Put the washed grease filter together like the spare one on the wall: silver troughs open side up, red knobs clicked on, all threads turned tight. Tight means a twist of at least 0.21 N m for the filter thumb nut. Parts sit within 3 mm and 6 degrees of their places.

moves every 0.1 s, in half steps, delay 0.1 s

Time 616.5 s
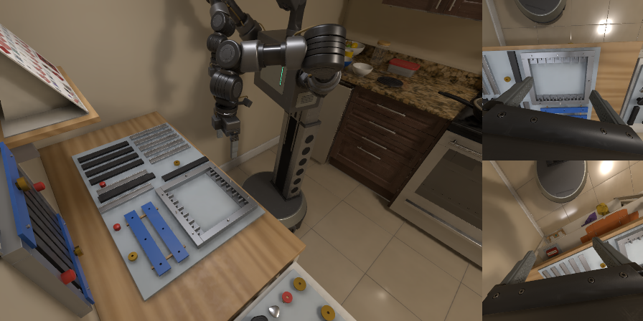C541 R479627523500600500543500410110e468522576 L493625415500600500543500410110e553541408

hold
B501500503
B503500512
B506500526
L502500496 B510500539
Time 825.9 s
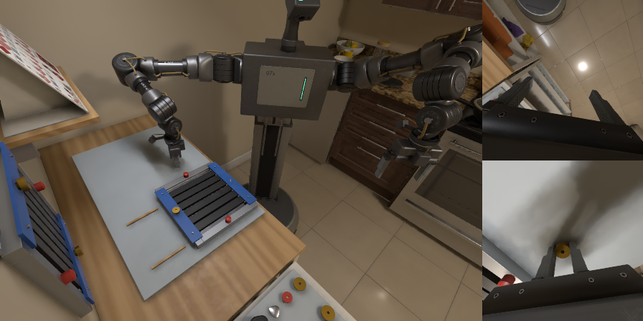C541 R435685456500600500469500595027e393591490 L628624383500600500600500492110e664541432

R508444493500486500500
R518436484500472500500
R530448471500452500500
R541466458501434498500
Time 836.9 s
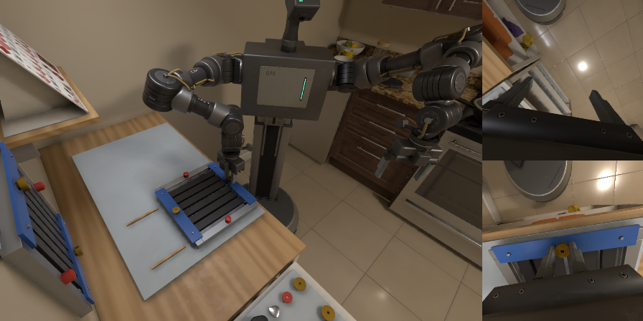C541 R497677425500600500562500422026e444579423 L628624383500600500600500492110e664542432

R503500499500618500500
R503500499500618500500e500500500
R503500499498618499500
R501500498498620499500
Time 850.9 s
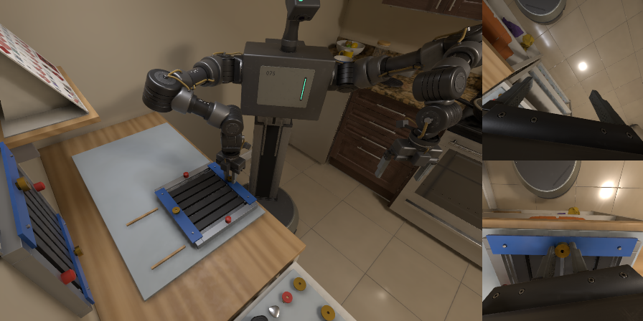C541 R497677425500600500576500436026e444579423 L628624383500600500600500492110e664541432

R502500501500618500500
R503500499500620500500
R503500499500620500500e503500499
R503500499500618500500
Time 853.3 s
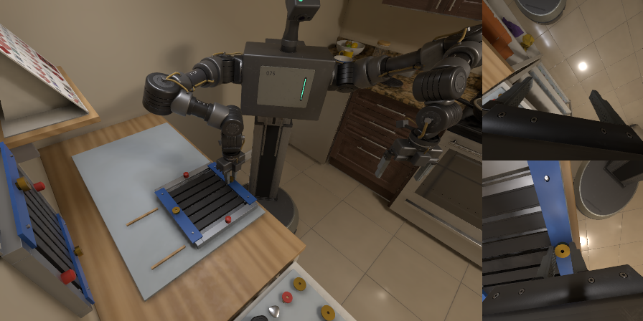C541 R497677425500600500579500562026e443582423 L628624383500600500600500492110e664542432

R498500499500528500500
hold
hold
R500500500500500500510
R500500500500500500508
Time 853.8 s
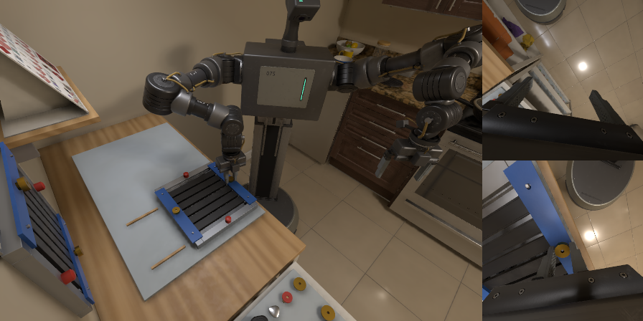C541 R497677425500600500589500546026e443582423 L628624383500600500600500492110e664542432

hold
hold
R499500502500494500500
R499500502500466500500
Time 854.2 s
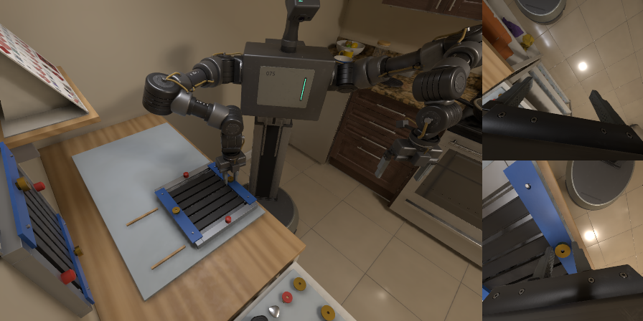C541 R497677425500600500589500545034e443582423 L628624383500600500600500492110e664542432

R500500500500436500500
R500500500500408500500e503496499
R500500500500390500500
R500498500500384500500
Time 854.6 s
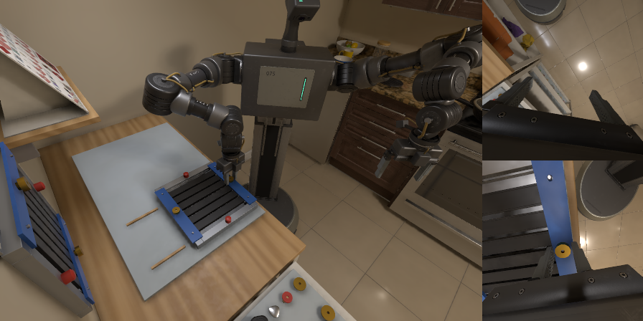C541 R497677425500600500572500570034e443582423 L628624383500600500600500492110e664542432

R500500500500380500500e500496500
R500500500500380500500
R500500500500382500500
R500500500500382500500
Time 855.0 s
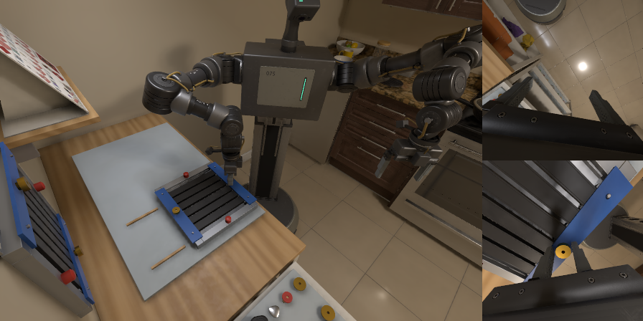C541 R497677425500600500488500599034e443581423 L628625383500600500600500492110e664542432

R500500500500380500500e505494498
R500500500500382500500
R500498500498382499500
R499500502498382499500
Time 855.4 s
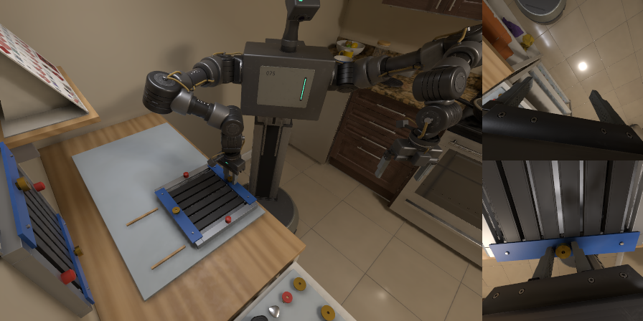C541 R497677425500600500419500558034e443580423 L628624383500600500600500492110e664541432

R499500502500382500500e503494499
R500500500500382500500
R500500500500382500500
R500500500500380500500
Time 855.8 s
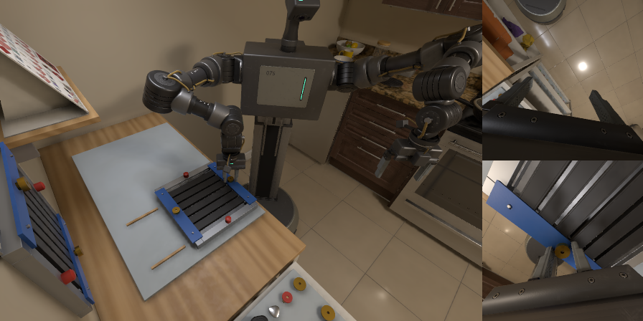C541 R497677425500600500402500480034e444580423 L628624383500600500600500492110e664541432

R500500500500380500500e503494499
R500498500500382500500
R500498500500382500500
R500500500500380500500
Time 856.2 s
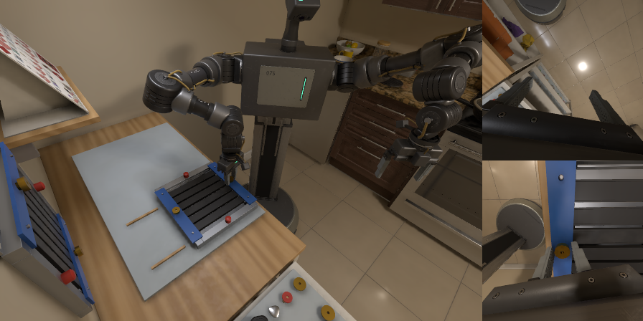C541 R497677425500600500440500420034e444579423 L628625383500600500600500492110e664541432

R500500500500380500500e500496500
R500500500500380500500
R500500500500382500500
R500500500500382500500e500496500
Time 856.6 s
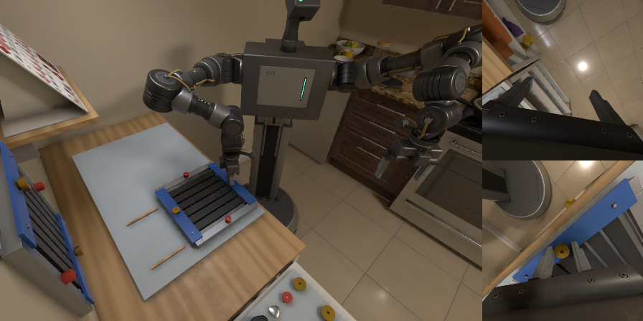C541 R497677425500600500530500404034e444579423 L628625383500600500600500492110e664542432

R500500500500386500500
R500500500500404500500
R499500502500426500486
R499500502500458500500
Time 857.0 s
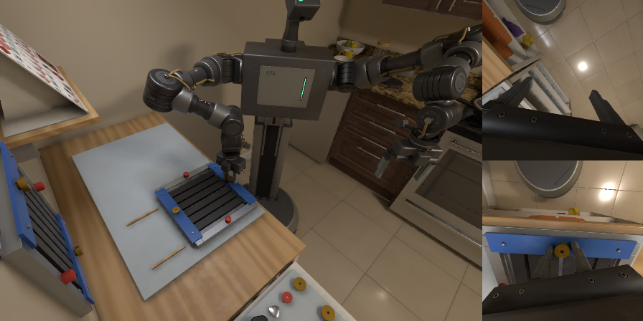C541 R497677425500600500584500446034e444579423 L628624383500600500600500492110e664541432

hold
R500500500
R500500500500504500500
R500500500500532500500
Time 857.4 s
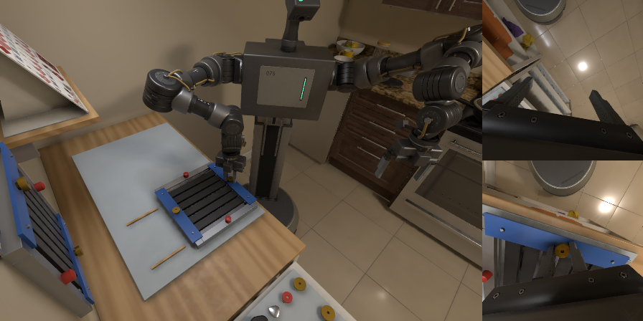C541 R497677425500600500595500469027e444579423 L628625383500600500600500492110e664541432

R500500500500564500490e503496499
R500500500500592500500
R500500500500608500500
R500500500500616500500
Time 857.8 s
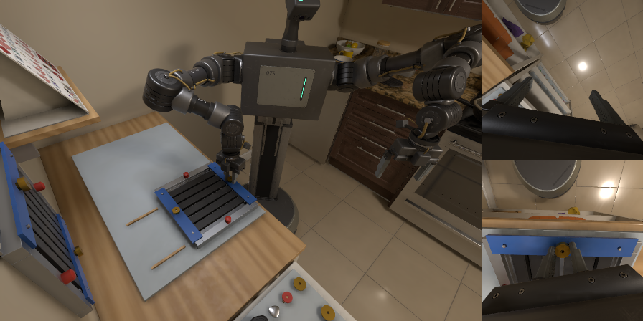C541 R497677425500600500582500443026e444579423 L628624383500600500600500492110e664541432

R500500500501618498500e499498502
R503500499500618500500
R501500498500616500500
R501500498500618500500
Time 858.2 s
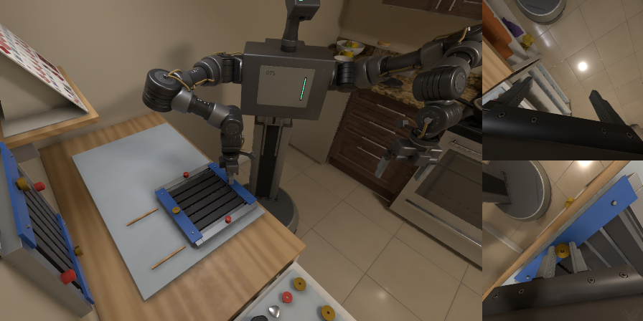C541 R497677425500600500506500400026e444579423 L628624383500600500600500492110e664541432

R501500498498616499500
R501500498498618499500e497498501
R501500498500618500500
R501500498500620500500
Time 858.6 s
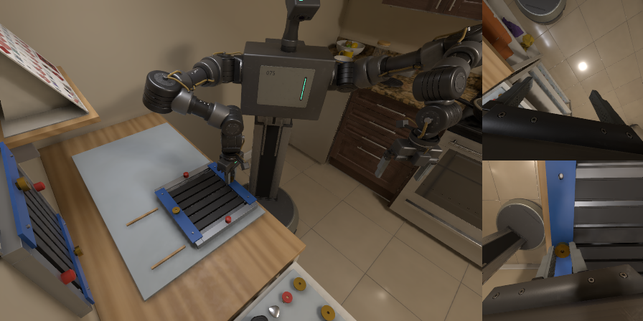C541 R497677425500600500432500427026e443580423 L628624383500600500600500492110e664541432

R502500496500618500500
R502500496498616499500e500498500
R500500496498618499500
R499500497499618502500
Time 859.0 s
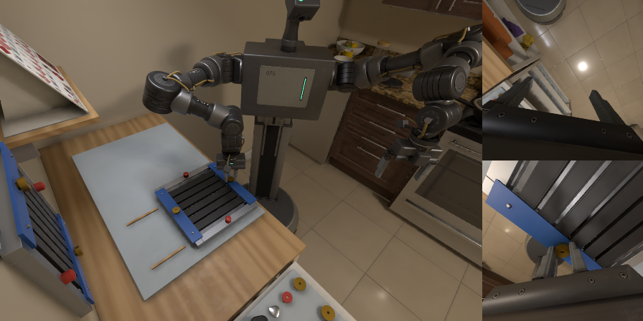C541 R497677425500600500400500501026e443580423 L628624383500600500600500492110e664541432

R499500497500618500500
R499500497500616500500
R499500497500616500500e504500500
R499500497499618502500
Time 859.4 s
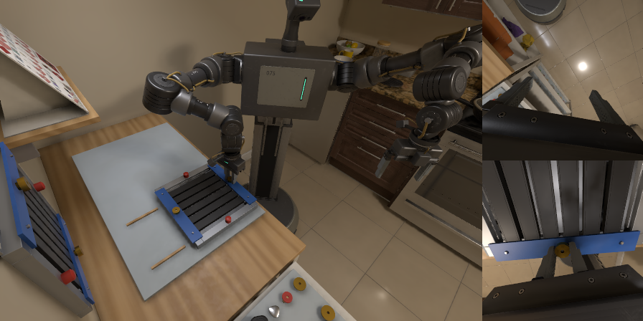C541 R497677425501600500432500574026e443581423 L628625383500600500600500492110e664541432

R499500497499618502500
R499500497500618500500
R498500499500616500500e497500501
R498500499500600500490
